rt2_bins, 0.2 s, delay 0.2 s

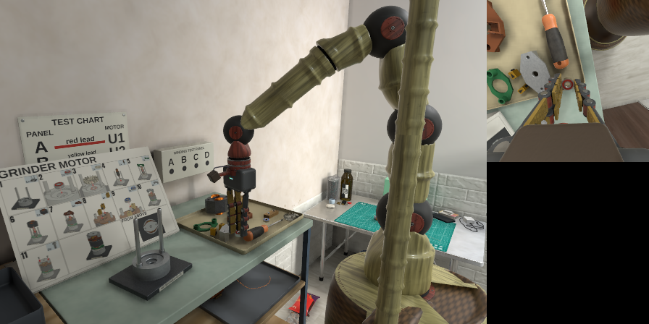R 366 267 65, -1 -1 -100, -100 7 1, 24. Camera -244 781 440, 74 -64 -22, -65 -76 0

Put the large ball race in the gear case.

0 133 156 153 127 128 145 219
